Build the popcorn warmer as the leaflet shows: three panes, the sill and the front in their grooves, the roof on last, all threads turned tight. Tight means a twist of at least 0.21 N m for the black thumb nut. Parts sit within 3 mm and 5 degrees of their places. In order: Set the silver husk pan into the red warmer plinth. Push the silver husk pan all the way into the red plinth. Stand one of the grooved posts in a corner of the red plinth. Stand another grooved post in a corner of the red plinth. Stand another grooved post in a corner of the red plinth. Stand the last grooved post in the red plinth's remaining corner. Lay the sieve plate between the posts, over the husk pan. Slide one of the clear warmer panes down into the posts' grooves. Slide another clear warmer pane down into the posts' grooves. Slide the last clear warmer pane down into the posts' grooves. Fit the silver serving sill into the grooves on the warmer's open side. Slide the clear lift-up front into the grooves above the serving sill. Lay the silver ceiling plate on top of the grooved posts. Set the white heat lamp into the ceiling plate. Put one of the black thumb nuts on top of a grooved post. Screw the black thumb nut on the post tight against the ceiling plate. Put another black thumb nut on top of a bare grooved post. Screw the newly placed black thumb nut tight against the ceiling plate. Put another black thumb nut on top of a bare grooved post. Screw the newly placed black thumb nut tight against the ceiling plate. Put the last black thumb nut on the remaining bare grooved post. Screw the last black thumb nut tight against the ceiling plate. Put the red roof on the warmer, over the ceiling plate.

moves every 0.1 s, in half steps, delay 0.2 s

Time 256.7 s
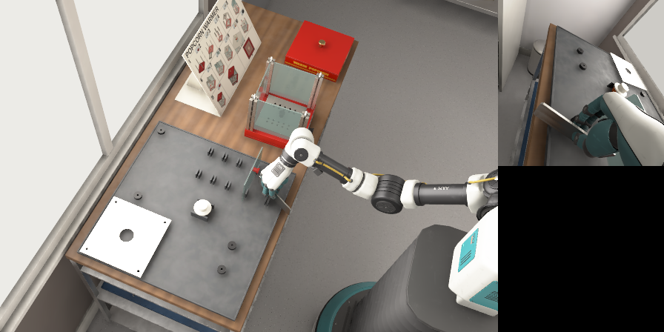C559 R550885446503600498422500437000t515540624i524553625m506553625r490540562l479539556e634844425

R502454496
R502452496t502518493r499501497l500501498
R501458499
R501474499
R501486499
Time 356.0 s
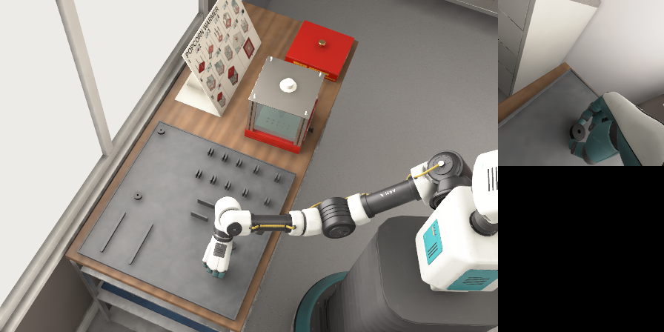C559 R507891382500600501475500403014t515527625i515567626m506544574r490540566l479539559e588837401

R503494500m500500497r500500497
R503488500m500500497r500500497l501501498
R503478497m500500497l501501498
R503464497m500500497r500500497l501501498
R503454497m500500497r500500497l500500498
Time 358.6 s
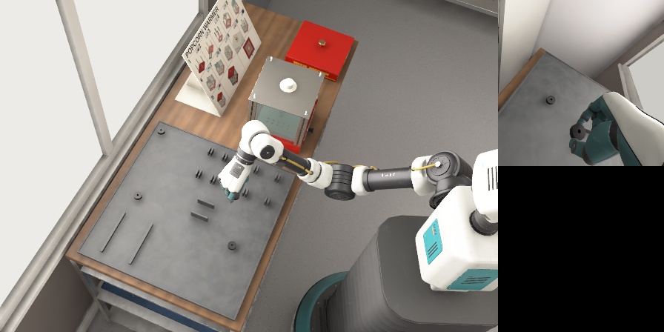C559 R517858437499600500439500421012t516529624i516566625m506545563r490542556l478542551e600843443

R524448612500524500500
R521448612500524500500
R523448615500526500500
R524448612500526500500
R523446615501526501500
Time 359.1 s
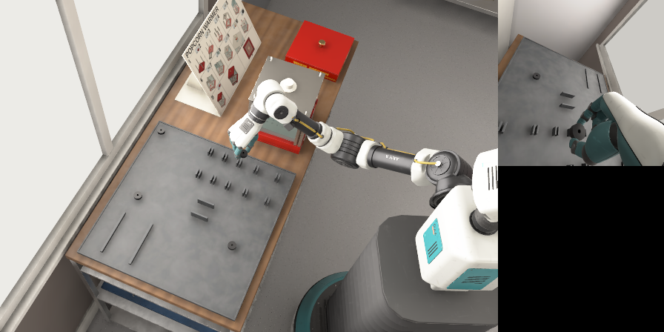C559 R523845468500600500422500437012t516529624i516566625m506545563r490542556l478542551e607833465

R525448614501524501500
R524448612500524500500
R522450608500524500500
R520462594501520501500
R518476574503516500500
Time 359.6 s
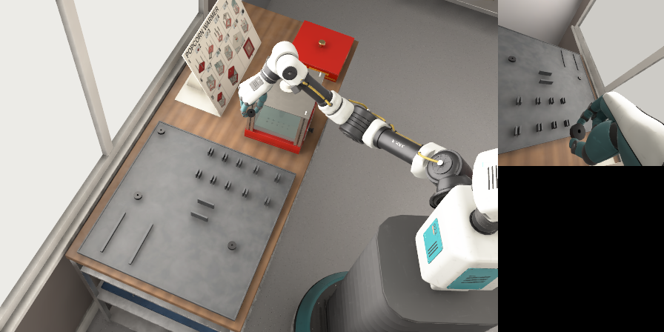C559 R529832499499600500410499456012t516529624i516566625m506545563r490542556l478542551e610819476

R511494547501512499500
R508506523
R504512507501502501500
R503508500
R503502497
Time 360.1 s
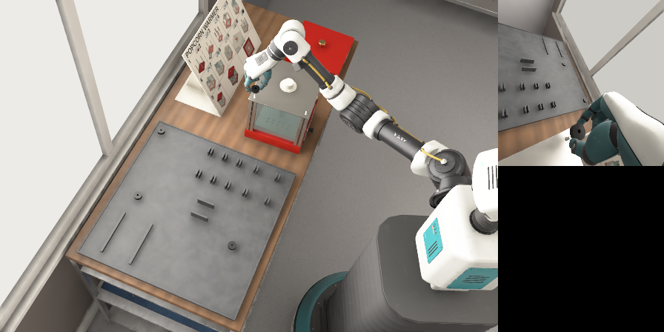C559 R532830514500600500406500466012t516529624i516566625m506545563r490542556l478542551e610814478

hold
hold
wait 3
R503496494
hold
R504496496
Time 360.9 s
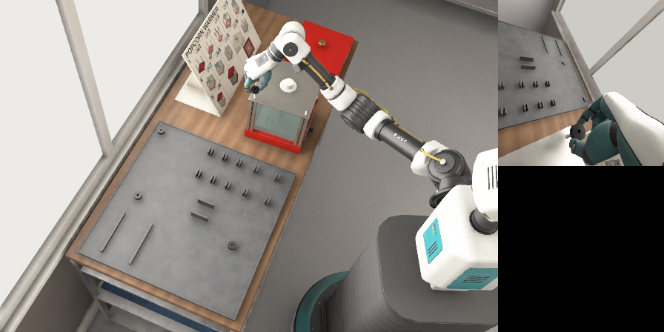C559 R532832514499600500406499466012t516529624i516566625m506545563r490542556l478542551e611815478

hold
hold
hold
R503498497
R503500497
R503504497
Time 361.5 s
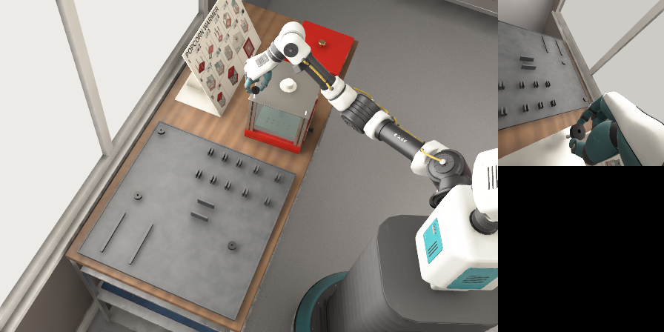C559 R532832514499600500406499466012t516529624i516566625m506545563r490542556l478542551e611815479

R506506497
R506506497
R504506499
R504506499
R503506497
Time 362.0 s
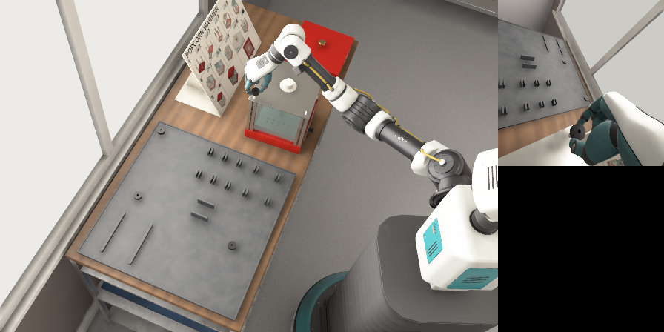C559 R532834514499600500406499466012t516529624i516566625m506545563r490542556l478542551e612816479

R503506497
R503508497
R503508497
R503506497
R503506497
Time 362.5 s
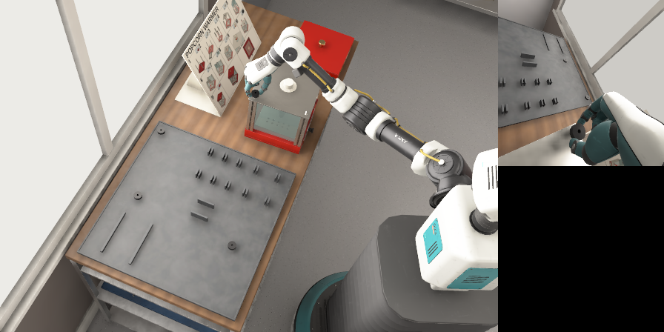C559 R532837514499600500406499466012t516529624i516566625m506545563r490542556l478542551e613817479

R503504497
R504502496
R503496497
hold
hold
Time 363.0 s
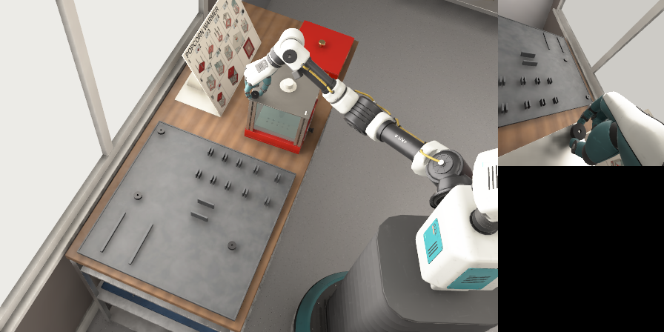C559 R532838514499600500406499466011t515529624i516566625m506545563r490542556l478542551e614818479

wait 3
Rt501508498i501492498m500500501
R503496494t500499500i500501500m500500502r500500502l500500501
Rt499495500i500505500m500500503r500499502l500499502
Rt496496500i504504500r500499503
R503496497t490500500i510500500m500500502l501499502
Rt485505500i514495500m500500502r500500502
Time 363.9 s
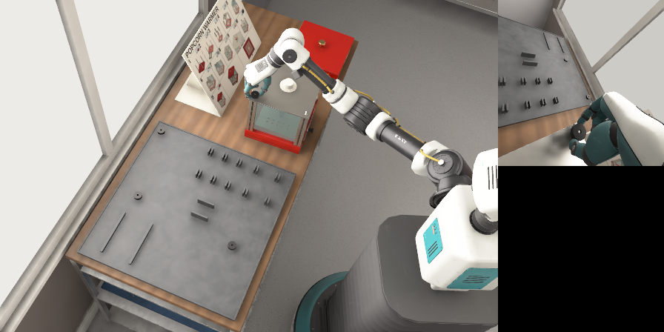C559 R532838514499600500406499466017t514525624i517570625m506545565r490541558l478541553e614818479

Rt486508500i513492500r500500502l501500502
Rt493509500i506492500m500500502
Rt502510500i499491499
Rt508511499i494490498r500500501
Rt510507500
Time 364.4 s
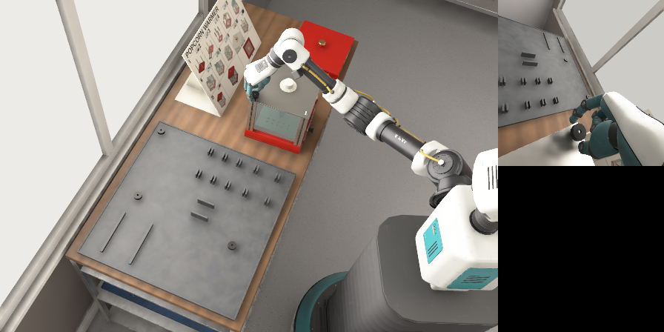C559 R532838514499600500406499466003t499534624i531560625m506545568r490541561l479541555e614818479

Rt509505499i495494498
Rt509505499i495494498m500500501
Rt509505498i494495497l500500501
Rt511505498i494495497
Rt511506498i493495497r500500501
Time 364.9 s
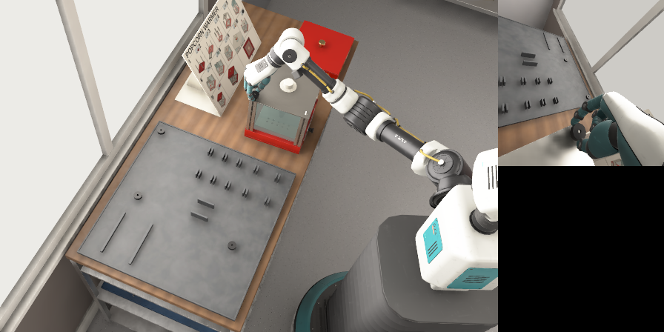C559 R532838514499600500406499466005t503533624i527561625m506545569r490541561l479541555e614818479

Rt512507497i493494497
Rt511509497i494493497
Rt510510497i496492498
Rt505500500i497501500
Rt503497500i498503500
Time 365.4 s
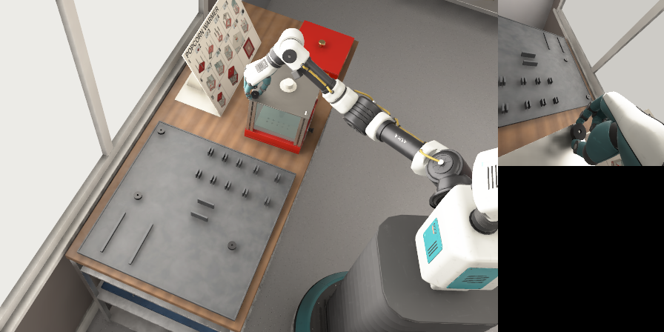C559 R532838514499600500406499466011t514529624i517565625m506545569r490541562l478541556e614818479

Rt502495500i499505500
Rt499496500i501504500
Rt492499500i507501500
Rt486503500i514496500
Rt484508500i516493500
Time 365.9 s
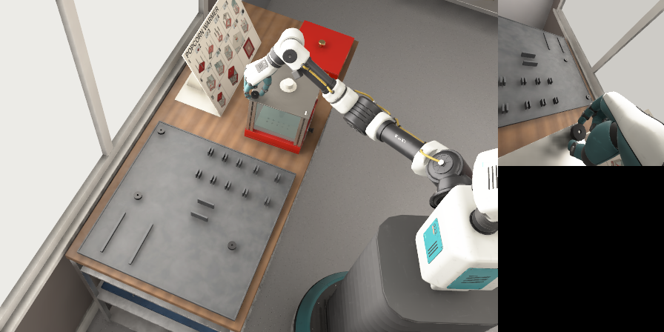C559 R532838514499600500406499466018t514524624i517570625m506545569r490541562l478541556e614818479

Rt489509500i510492500
Rt498509499i502491499
Rt505510499i495490498
Rt508510499i493490498
Rt509506500i495494498
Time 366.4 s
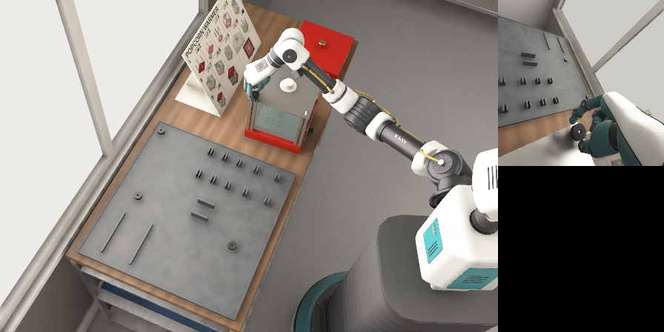C559 R532838514499600500406499466002t500535624i530559625m506545569r490541562l478541556e614818479

hold
Rt510505499i496495498
Rt511505498i494495497
Rt512505498i493495497
Rt512506497i492494497
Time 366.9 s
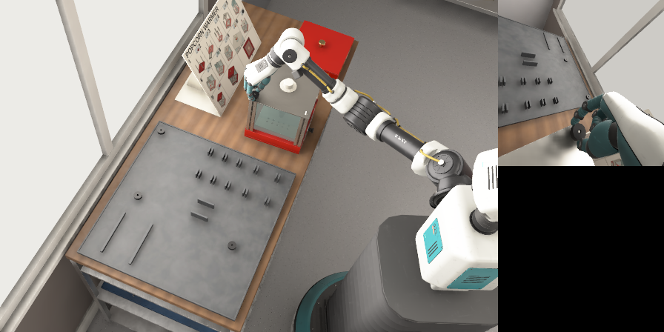C559 R532838514499600500406499466005t504533624i527561625m506545569r490541562l478541556e614818479

Rt512508497i493493497
Rt511509497i494492497
Ri497491498
Rt505499500i498502500
Rt503496500i499504500
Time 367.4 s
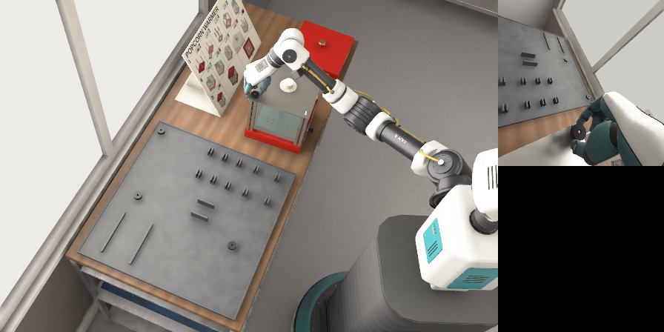C559 R532838514499600500406499466012t515528624i515566625m506545569r490541562l478541556e614818479

Rt501496500i500504500
Rt495497500i505503500
Rt487501500i511499500
Rt483506500i515494500
Rt485508500i513492500
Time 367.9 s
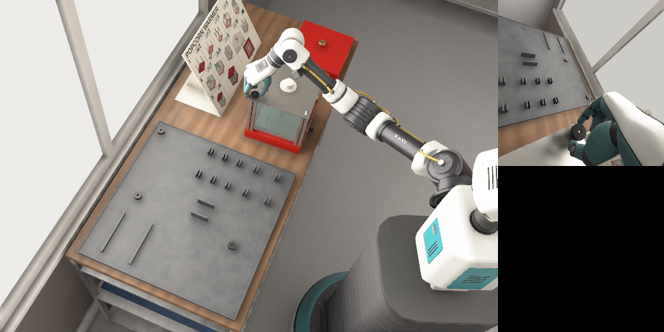C559 R532838514499600500406499466018t512525624i520570625m506545569r490541562l478541556e614818479

Rt495509500i506492500
Rt503510499i498491498
Rt509511499i494489498
Rt509507499i494492498
Ri495494498
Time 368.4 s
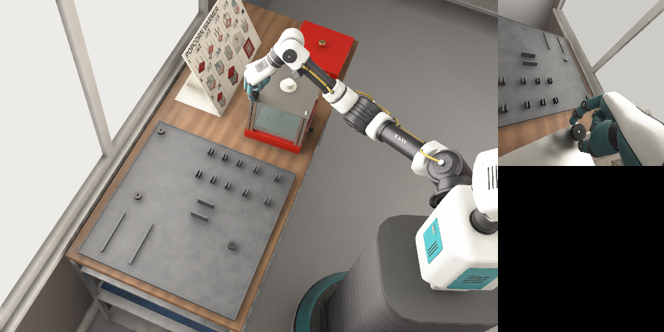C559 R532838514499600500406499466002t501535624i530559625m506545569r490541562l478541556e614818479

Rt509506499i495494497
Rt510506499i494494497
Rt511506498i493495497
R503496497t513506498i493494498
Rt513508497i493493497
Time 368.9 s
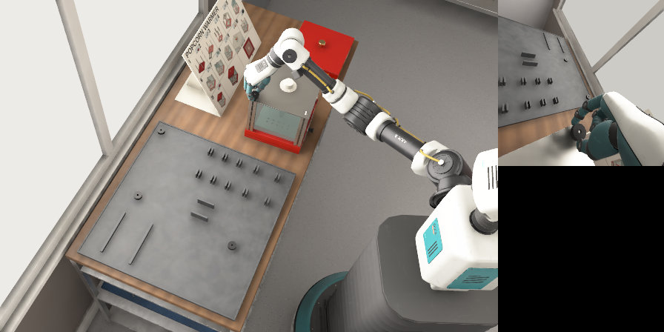C559 R532838514499600500406499466007t504532624i525562625m506545569r490541562l478541556e614818479

Rt512509497i494492497
Rt510510497
Rt505500500i496500500
Rt503498500i498503500
Rt502496500i499505500
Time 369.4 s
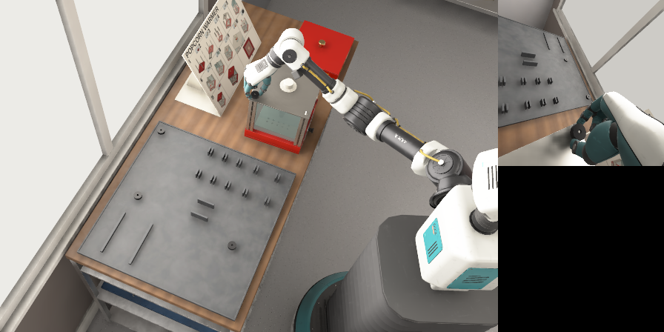C559 R532838514499600500406499466012t515528624i516566625m506545569r490541562l478541556e614818479

Rt498497500i502503500
Rt491499500i509501500
Rt484504500i514496500
Rt484508500i515493500
Rt491509499i509492499
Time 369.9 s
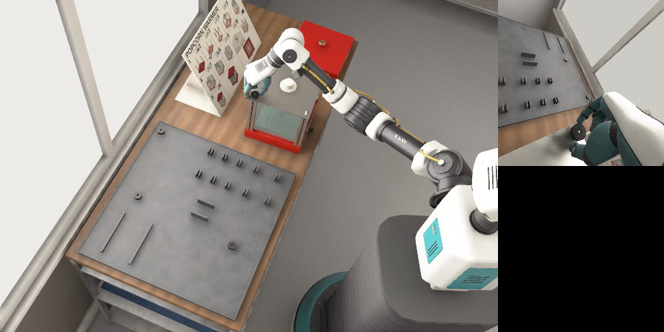C559 R532838514499600500406499466017t508525624i523569625m506545569r490541562l478541556e614818479

Rt500510499i501491499
Rt507511499i495490498
Rt508510499i493490498
Rt509506499i495493498
Rt509506499i495494498
